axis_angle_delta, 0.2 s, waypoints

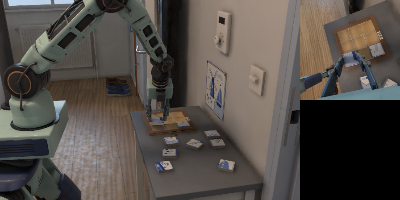R 444 254 68, -4 35 -94, 100 5 -2, 51. Base. Camera 348 -938 631, 5 92 -38, 100 -6 -2

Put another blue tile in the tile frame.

position: -0.1 0.3 -0.7; rotation: 0.10 -0.04 0.99 3.0; gripper: 4.1
base: 0.0 0.0 0.0
